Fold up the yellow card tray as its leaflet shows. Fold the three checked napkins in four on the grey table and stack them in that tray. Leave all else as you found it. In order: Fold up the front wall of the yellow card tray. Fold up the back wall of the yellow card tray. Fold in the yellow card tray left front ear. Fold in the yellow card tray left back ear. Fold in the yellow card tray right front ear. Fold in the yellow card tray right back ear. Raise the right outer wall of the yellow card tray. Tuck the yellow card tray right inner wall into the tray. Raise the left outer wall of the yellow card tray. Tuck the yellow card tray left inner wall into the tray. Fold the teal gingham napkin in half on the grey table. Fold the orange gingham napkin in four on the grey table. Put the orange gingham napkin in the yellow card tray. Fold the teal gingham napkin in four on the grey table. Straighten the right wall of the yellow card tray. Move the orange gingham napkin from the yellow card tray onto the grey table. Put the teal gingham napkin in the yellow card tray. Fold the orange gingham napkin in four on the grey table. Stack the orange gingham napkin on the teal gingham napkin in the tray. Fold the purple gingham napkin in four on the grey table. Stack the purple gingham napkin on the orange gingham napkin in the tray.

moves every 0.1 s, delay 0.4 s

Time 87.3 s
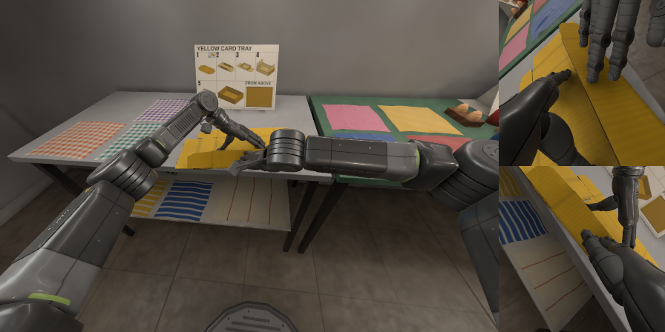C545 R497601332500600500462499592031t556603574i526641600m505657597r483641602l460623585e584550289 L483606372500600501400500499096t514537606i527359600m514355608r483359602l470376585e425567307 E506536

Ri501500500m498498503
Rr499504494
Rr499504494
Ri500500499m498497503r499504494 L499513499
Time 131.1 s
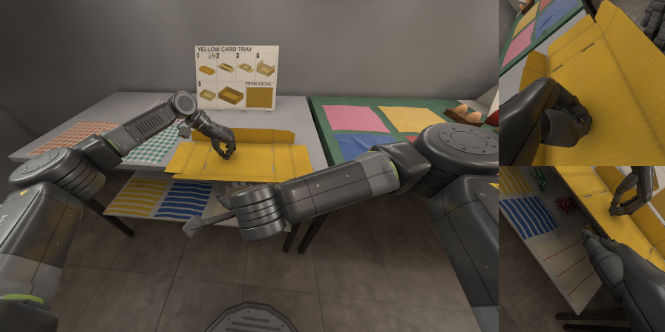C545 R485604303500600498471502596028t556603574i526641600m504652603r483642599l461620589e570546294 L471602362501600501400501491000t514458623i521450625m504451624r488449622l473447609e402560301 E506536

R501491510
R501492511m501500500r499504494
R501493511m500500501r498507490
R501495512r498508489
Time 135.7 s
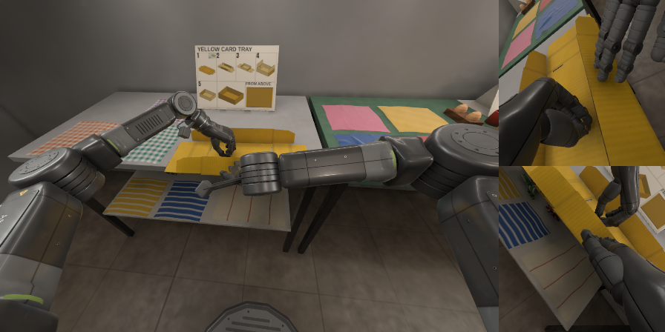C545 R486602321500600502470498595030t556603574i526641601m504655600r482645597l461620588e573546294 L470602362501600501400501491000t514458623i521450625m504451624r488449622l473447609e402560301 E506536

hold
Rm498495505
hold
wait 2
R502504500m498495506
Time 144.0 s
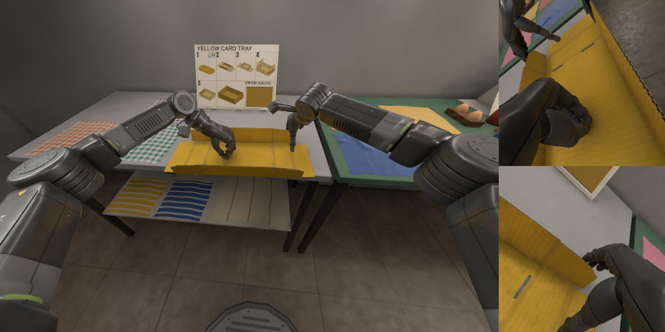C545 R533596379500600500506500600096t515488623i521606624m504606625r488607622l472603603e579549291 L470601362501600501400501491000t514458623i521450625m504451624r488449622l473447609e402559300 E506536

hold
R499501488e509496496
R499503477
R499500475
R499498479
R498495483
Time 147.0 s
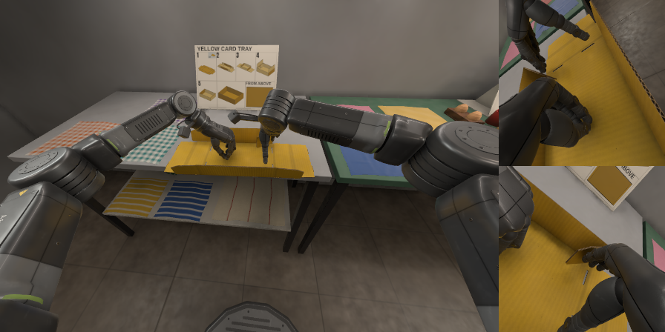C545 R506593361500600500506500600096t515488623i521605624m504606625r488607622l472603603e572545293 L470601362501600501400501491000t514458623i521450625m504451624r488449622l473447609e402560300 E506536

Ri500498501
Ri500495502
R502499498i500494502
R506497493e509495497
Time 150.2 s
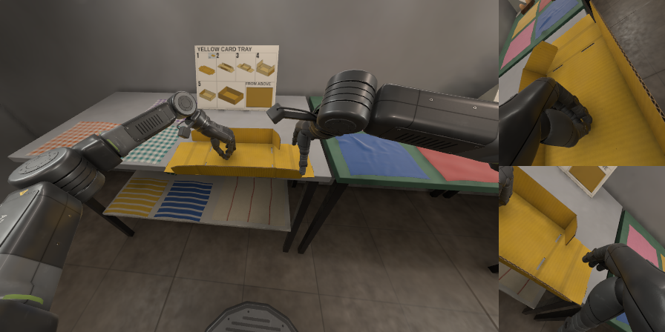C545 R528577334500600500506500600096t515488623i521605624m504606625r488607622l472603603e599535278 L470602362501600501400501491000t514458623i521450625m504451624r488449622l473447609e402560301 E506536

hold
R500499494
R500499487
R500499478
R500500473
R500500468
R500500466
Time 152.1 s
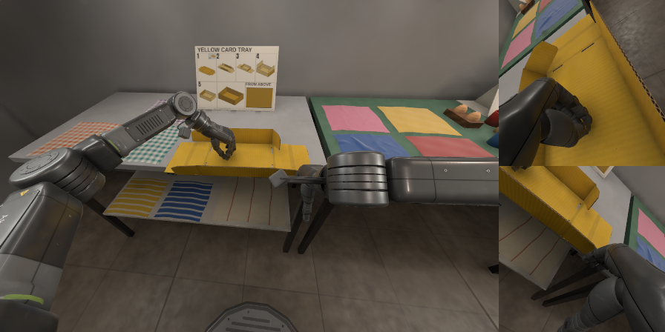C545 R528594311500600500506500600096t515488623i521605624m504606625r488607622l472603603e605543274 L470602363501600501400501491000t514458623i521450625m504451624r488449622l473447609e402560301 E506536

R501503509
R502505519e500501501
R504503523
R504498521
R503495520
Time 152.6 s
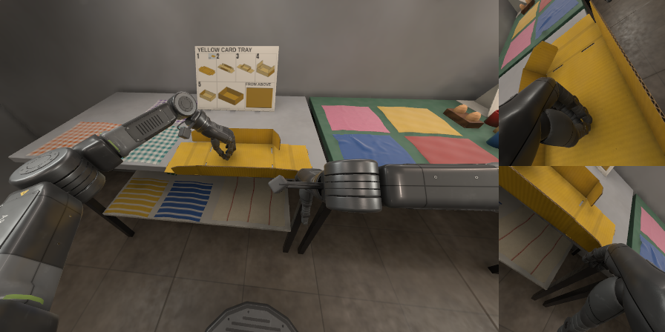C545 R528596311500600500506500600096t515488623i521605624m504606625r488607622l472603603e605545275 L470602363501600501400501491000t514458623i521450625m504451624r488449622l473447609e402560301 E506536

R502495519
R499495519
R496495519m500501499
R493495519
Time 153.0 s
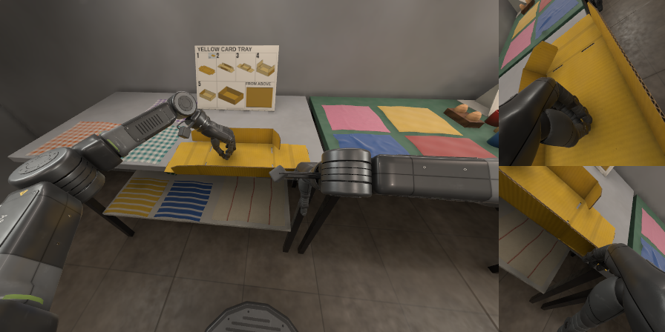C545 R529597318500600500506500600096t515488623i521605624m504606626r488607622l472603603e605545275 L470602362501600501400501491000t514458623i521450625m504451624r488449622l473447609e402560301 E506536

R492495518m500502499
R489496517
R488496515e486495510
R485497513i501502500m500500501
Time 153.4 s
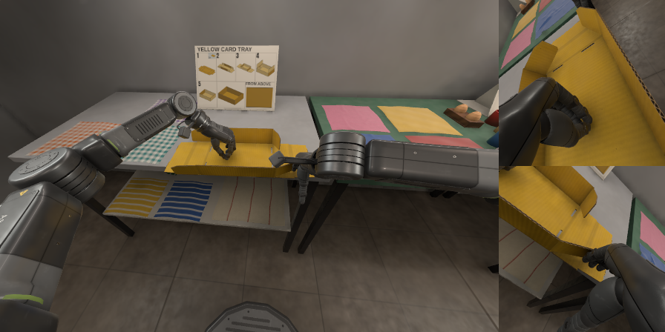C545 R529595326500600500506500600096t515488623i521605624m504605626r488607622l472603603e603545276 L470602362501600501400501491000t514458623i521450625m504451624r488449622l473447609e402560301 E506536

R485497512
R484498509
R484498507
R483498505
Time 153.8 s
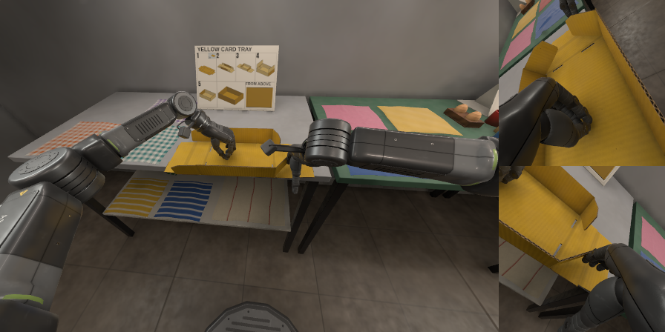C545 R525594332500600499506501600096t515488623i520605624m504607625r488607622l472603603e598544280 L470602362501600501400501491000t514458623i521450625m504451624r488449622l473447609e402560301 E506536

R483499504
R483500501i501503499
R484500500
R484500498i501503499
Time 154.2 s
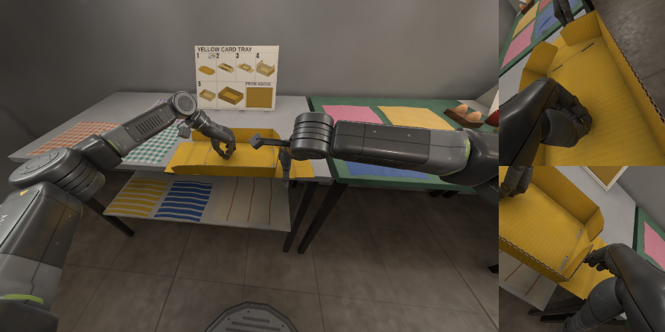C545 R519593336500600500506500600096t515488623i521604625m504607626r488607622l472603603e592543284 L470602362501600501400501491000t514458623i521450625m504451624r488449622l473447609e402560301 E506536

R484501496i500502499e487497506
R484502494e486496506
R485502493
R486502491i500501500
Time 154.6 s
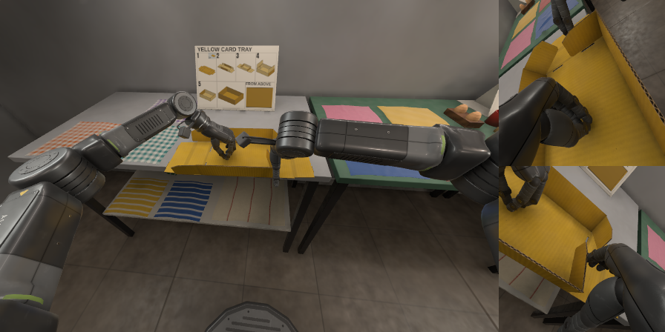C545 R512593337500600500506500600096t515488623i521606624m504607626r488607622l472603603e586543288 L470602362501600501400501491000t514458623i521450625m504451624r488449622l473447609e402560301 E506536

R487502490i500502499
R488502488i500502499
R490502488
R494502492
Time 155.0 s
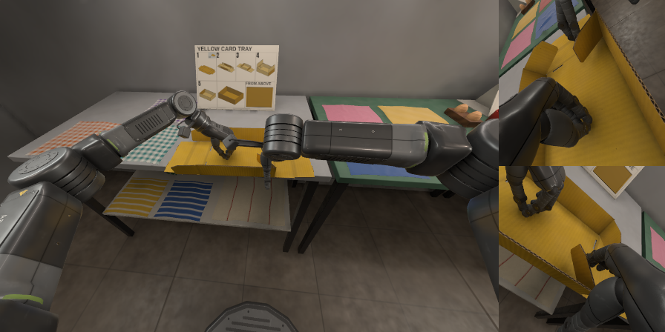C545 R505593335500600500506500600096t515488623i521605624m504607626r488607622l472603603e581542290 L470601362501600501400501491000t514458623i521450625m504451624r488449622l473447609e402560300 E506536

hold
hold
Ri501499501
Ri501498501
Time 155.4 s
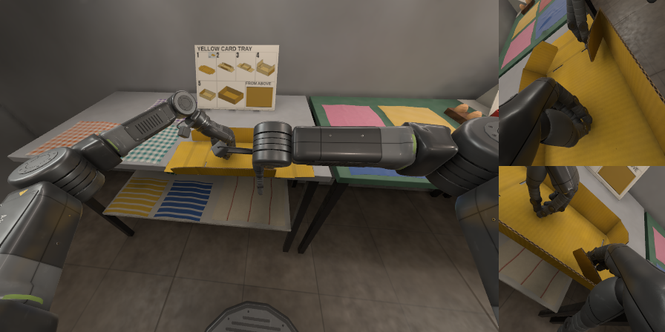C545 R501594331500600500506500600096t515488623i521607623m504607626r488607622l472603603e577542291 L470601362501600501400501491000t514458623i521450625m504451624r488449622l473447609e402560300 E506536

hold
R501499499
R503498502i500498500
R507497508
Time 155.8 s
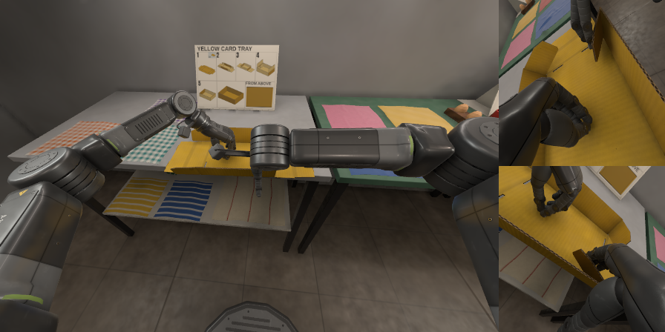C545 R500595330500600500506500600096t515488623i521608623m504607626r488607622l472603603e577542292 L470601362501600501400501491000t514458623i521450625m504451624r488449622l473447609e402560300 E506536

R513496513i499498500
R518495515i499496501
R523496513i499498501
R527497510i500501500
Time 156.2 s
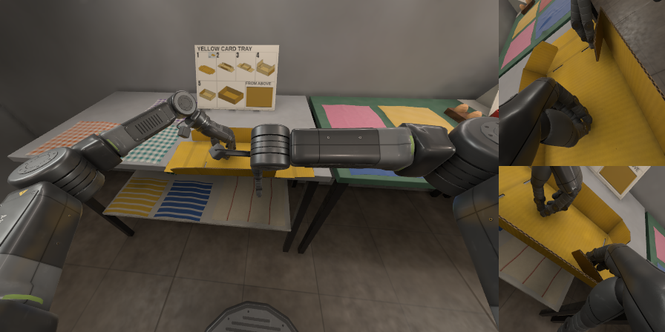C545 R500594330500600500506500600096t515488623i522606624m504607626r488607622l472603603e577542291 L470601362501600501400501491000t514458623i521450625m504451624r488449622l473447609e402560300 E506536

R529498506i500503500e524498488
R528499501
R526500497
R523501494
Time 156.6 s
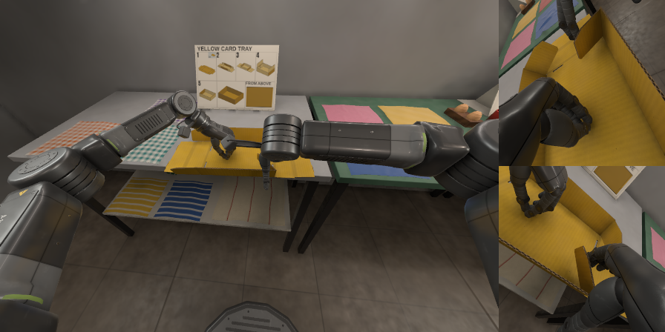C545 R505593335500600500506500600096t515488623i521603624m504607626r488607622l472603603e582542290 L470601362501600501400501491000t514458623i521450625m504451624r488449622l473447609e402560300 E506536

R517498494
R509493496
R504485498
R502478499
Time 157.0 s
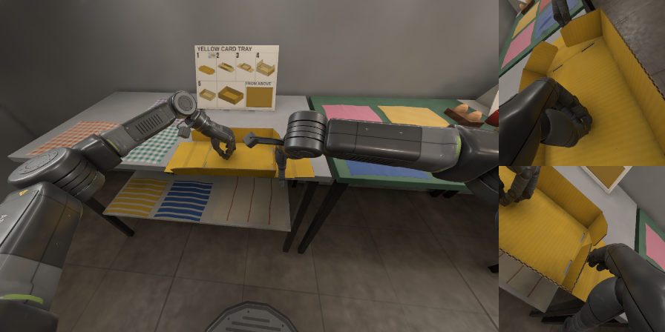C545 R518593336500600500506500600096t515488623i521606624m504607626r488607622l472603603e591542285 L470601362501600501400501491000t514458623i521450625m504451624r488449622l473447609e402560300 E506536

R503473499
R503472499e501484496
R504475499e500484496
R503481500
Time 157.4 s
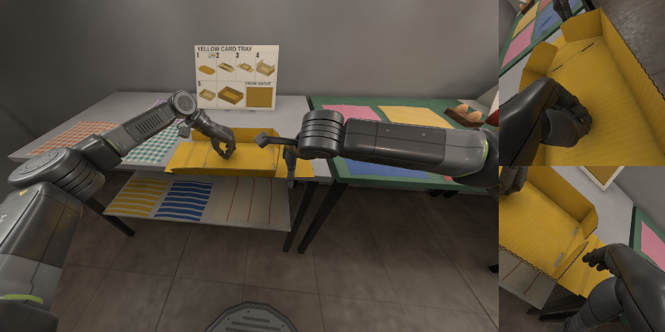C545 R522590335500600500506500600096t515488623i521606624m504607626r488607622l472603603e595542282 L470601362501600501400501491000t514458623i521450625m504451624r488449622l473447609e402560300 E506536

R502488500
hold
hold
hold
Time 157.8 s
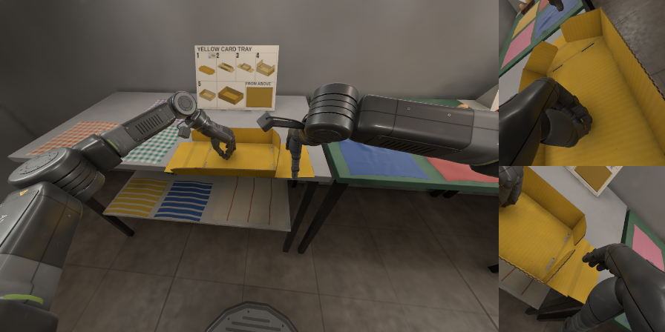C545 R524580334500600500506500600096t515488623i521606624m504607626r488607622l472603603e596536280 L470602362501600501400501491000t514458623i521450625m504451624r488449622l473447609e402560301 E506536

hold
hold
hold
hold
hold
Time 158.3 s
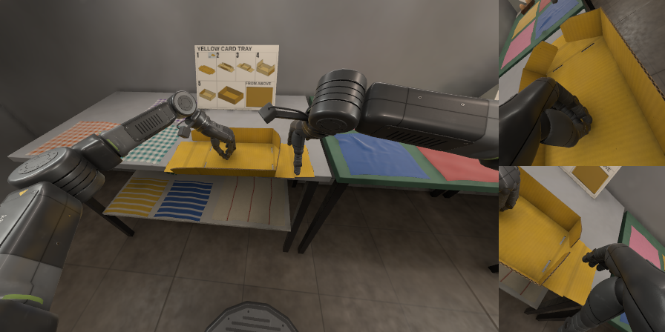C545 R524576334500600500506500600096t515488623i521606624m504607626r488607622l472603603e596535280 L470601362501600501400501491000t514458623i521450625m504451624r488449622l473447609e402560300 E506536

R498500502500498500500t500505501i500491501m500495499r500495500l500496502 L499508498499501502500t502494499i500501500m500497501r499496501l498495502
R496500504500495500500 L499501498498501502500t501518504i501479504m499478505r498478504l496481503
R494500506500492500500t500505501m500495500l500495502 L499490498t500545502i501455502m498452503r499455502l497459498
R493499506500490500500t500507500i500495500m500494500r500496500l500495502 L500478498t500551499i501452500m499448500r501456500l500462495
R492498507500488500500i500495500m500494500l500495502 L500467499t501539496i499464496m501459496r502470497l502474493
R491498508500487500500t499505500i500494500m500495500r500496500l500494502 L499463499500499501500i499482496m502483496r501485497l502487494
R491499509501487500500t500506500i500495500m500494500r500496500l499495501 L497467501500497501500i499492498m501495499r500493498l502492496e502482501
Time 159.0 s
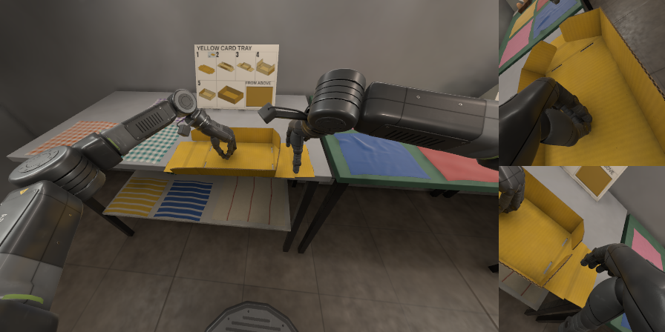C545 R523577335500600500502500600092t515492624i521597625m504602625r488602622l473597606e596535279 L470601361500600499400500492008t515464626i522442627m503442627r486436625l469435612e402559300 E506536

R490500509501487501500t500506500i500494500m500494500l499497500 L495473503500494500500l502496498e499484499
R491500509500487501500t500506500i500494500m500495500r500496500l499500499 L492483505500490500500m500501500l501498499
R491499509500487500500t500506500i500495500m500495500r500496500l499503498 L490489506500487500500l500499499
R491500509500487500500t500506500i500495500m500495500r500496500l499503498 L489496507500485500500
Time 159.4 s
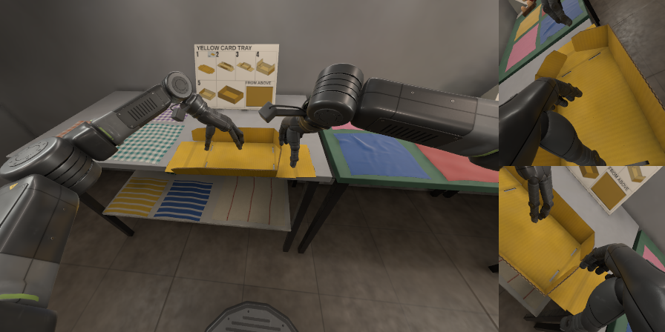C545 R519576338500600499485501599079t515499624i521591625m504596625r488598622l473587610e595536280 L470589361499600499400499491096t515512623i521395624m504393625r487396623l471400604e403554300 E506536

R490500509500487500500t500505500i500495500m500495500r500496500l499504498 L488497507501485500500
R490500509500487500500t500505500i500495500m500495500r500496500l499508498 L488499507501485501500
R491499509500487501500t500505500i500495500m500495500r500496500 L488498507500486500500
R491499509500487501500t500505500i500495500m500495500r500496500 L488498508500486500500
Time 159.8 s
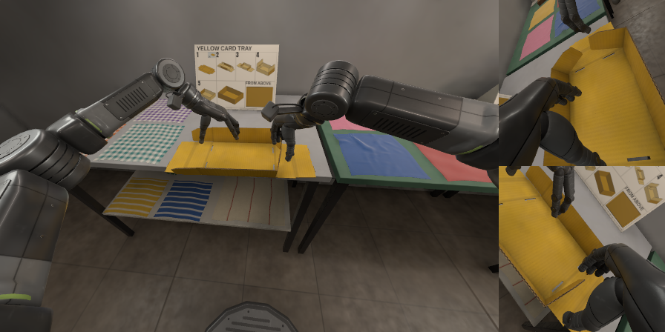C545 R516577342500600500470500595067t515506624i521585625m504590625r488593622l473582611e594538282 L467583363499600499402499479096t516513623i521394624m504394625r487394622l472397603e401550299 E506536

R491499509501487500500t500504500i500495500m500495500r500496500 L488498508500486500500
R491499508501487500500t500504500i500495500m500495500r500496500 L489498507501485500500
R491499508500487500500t500504500i500495500m500495500r500495500e491503505 L488498507500485500500
R491499509500487500500i500495500m500495500r500495500e488503507 L488498507500485501500e496494497
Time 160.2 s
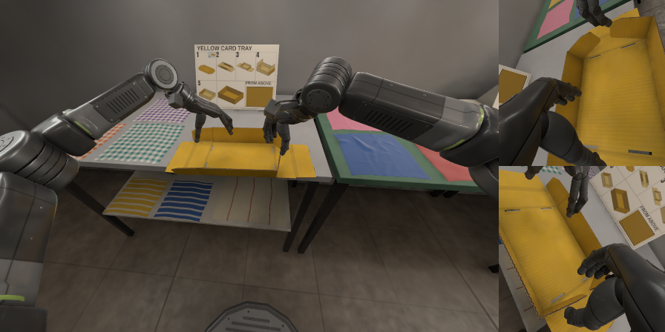C545 R512577346500600499451501587053t515513624i521578625m504582625r488588622l472589609e591540284 L461582367499600499410499457096t516513623i521394624m504394625r487394622l472396602e397549297 E506536

R491499509500487500500t500503500i500495500m500496500r500495500e486504507 L489498507500486501500e496493497
R491499509500487501500t500503500i500495500m500496500r500495500e486506507 L489497507501485500500
R491499508500487501500t500503500i500495500m500496500r500495500 L488497507501485500500
R491500508500487500500t500503500i500495500m500496500r500495500 L488498507500485500500
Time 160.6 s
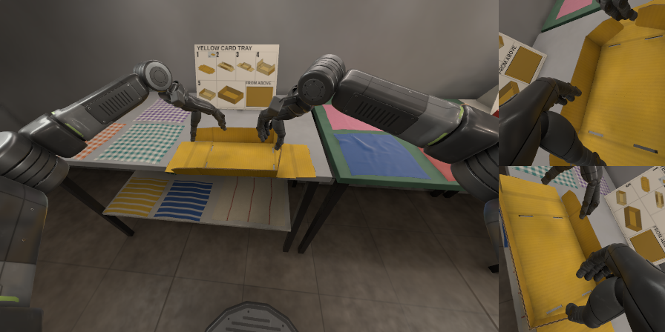C545 R508576350500600499436501577042t515517624i521572625m504576625r488582622l472590609e587542286 L457581371500600499420499440096t516513623i521394624m504394625r487394622l472396602e394548295 E506536

R491502508500487500500t500503500i500495500m500496500r500494500 L489498507500486501500
R492504508501487500500t500503500i500495500m500496500r500494500 L489498508500486501500
R492507508501487500500t500503500i500495500m500496500r500494500 L489497508501486501500
R492510506500487500500t500503500i500495500m500496500r500494500 L488497507501485500500
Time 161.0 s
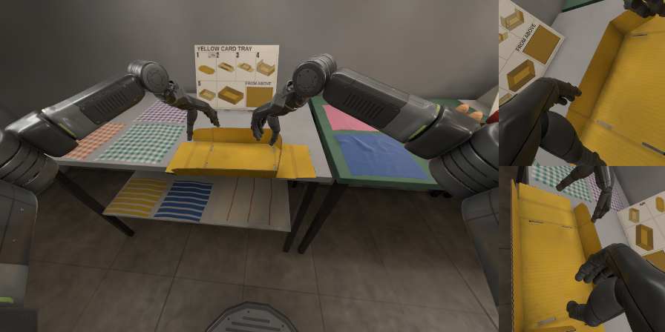C545 R505576353500600499424500565034t515520624i521566625m504572625r488577622l472590609e582544289 L452581374499600499433499426096t516513623i521394624m504394625r487394622l472396602e392546294 E506536

R492514505500487500500t500504500i501495500m499496500r500494500 L488497507500485500500
R493517505500487500500i501495500m499496500r500494500 L488498507500486500500
R492517505500487501500t500504500i500495500m500496500r500494500 L489498507500486501500
R493519504500487501500t500504500i500495500m500495500r500494500 L489498507501485501500
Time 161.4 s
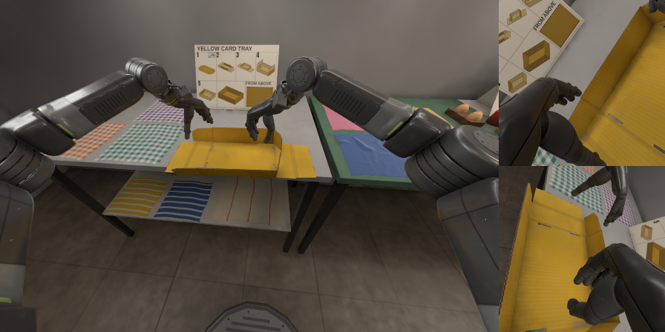C545 R501578357500600500414500550025t515524624i521560625m505567625r488570622l472590609e575546292 L447581377499600499448499414096t516513623i521394624m504394625r487394622l472396602e392544293 E506536

R494520503501489500500t499504500m500495500r500494500 L489497507501485500500
R497524501501493500500t499504500m500495500r500494499 L490497507500486500500
R499524500t500504500m500495500r500494499 L491497506500488500500
R500522499t500504500m500495500r500494500 L493498504500490501500
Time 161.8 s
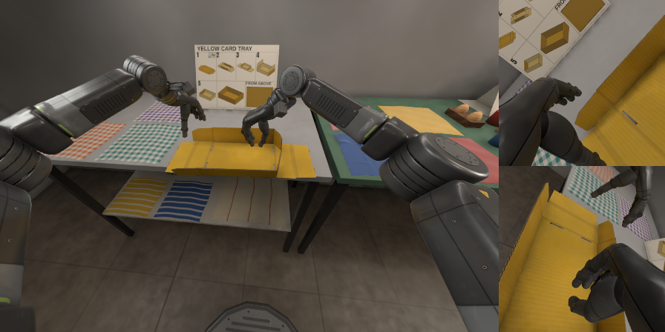C545 R497586360500600499405500532014t516528624i521553626m504561625r488561622l472590609e567551294 L442580381499600499469499405096t516513623i521394624m504394625r487394622l472396602e392543293 E506536

R501516499t500504500m500495500 L495498503500493501500
Rt500504500e499502501 L498498501500496500500
R501502499t500504500 Le502497501
R501499499500500500500t500504500m500499500 L500499499
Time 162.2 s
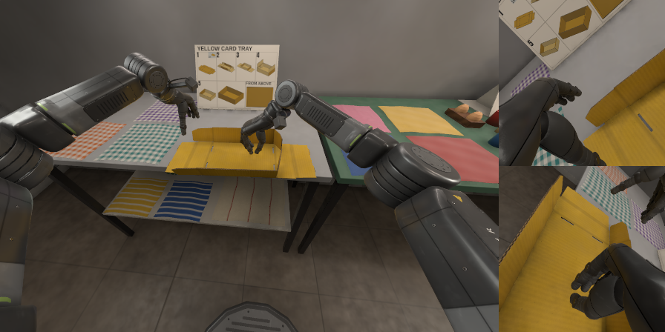C545 R496595361500600500403500523005t515533624i521551626m504555625r488554621l472590609e563556295 L438580384499600499488499401096t516513623i521394624m504394625r487394622l472396602e393542294 E506536

Rt500504500
Rt500505500
Rt500502499i500498499m500499500
R500498498t501506497i499496498m500498499
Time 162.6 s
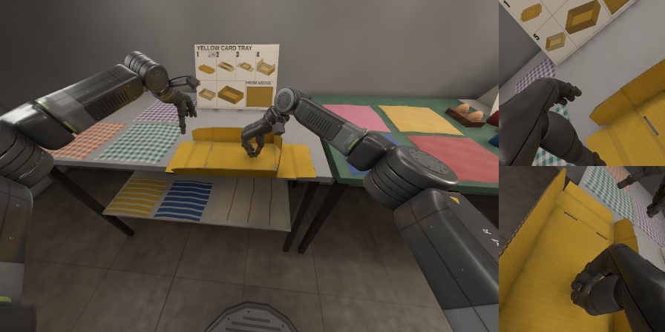C545 R495599361500600500403500523000t515538624i521551626m504551625r488551622l472590609e563558295 L436579385499600499493499400096t516513623i521394624m504394625r487394622l472396602e393541294 E506536

R501497497t501510496i499493498m500497499
Rt500504499i499497499m500499500
hold
hold
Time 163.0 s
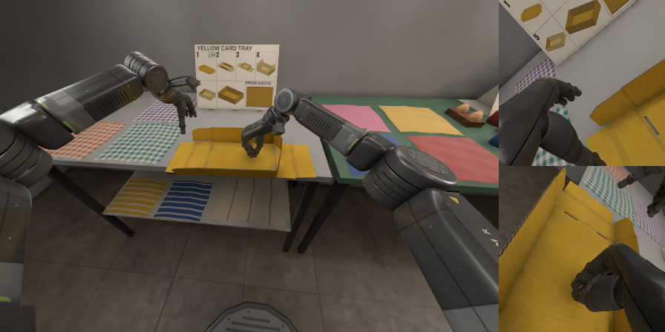C545 R496599361500600500403500523000t515540624i521551626m504550625r488551622l472590609e563558295 L436579385499600499493499400096t516513623i521394624m504394625r487394622l472396602e393541294 E506536

hold
Rt501504499i501500500
hold
R501500499
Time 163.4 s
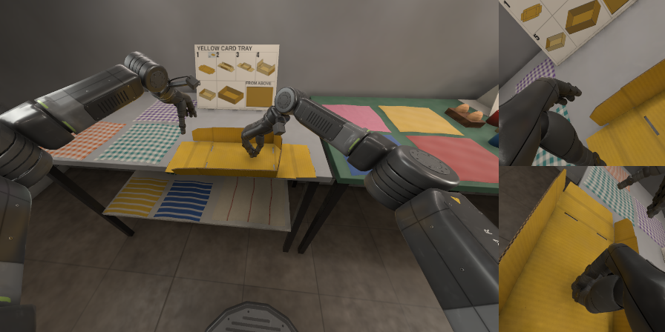C545 R496599361500600500403500523000t514540624i520549625m504549625r488551622l472590609e564558295 L436579385499600499493499400096t516513623i521394624m504394625r487394622l472396602e393541294 E506536

R501502499t501503499i500501500m500501500
R501503499
R501503498
R501503498t501504499
R501504499
R501504499m500499500
R501503499
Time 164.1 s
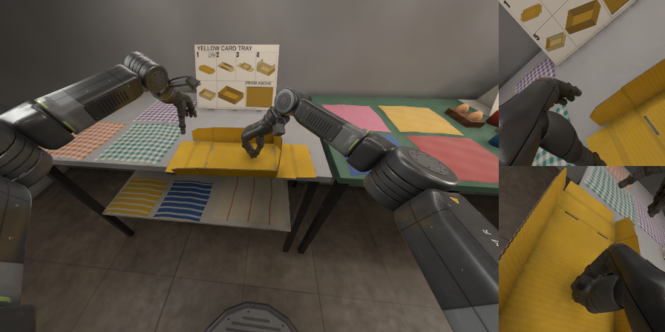C545 R496599361500600500403500523000t514539625i521549625m504549625r488551622l472590609e564558295 L436579385499600499493499400096t516513623i521394624m504394625r487394622l472396602e393541294 E506536

R501499499
Rt501507497i500499499m500499499
Rt501509497i500498499
Rt501510496m500499499
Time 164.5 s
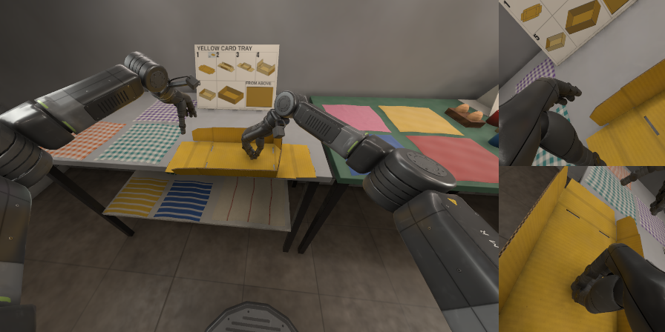C545 R496601361500600500403500523000t514539625i521549625m504550625r488551622l472590609e564559295 L436579385499600499493499400096t516513623i521394624m504394625r487394622l472396602e393541294 E506536

Rt502512495i500497498m501498499
Ri500497498
Rt502509496i500498498
Rt501502499i500502500m499500500
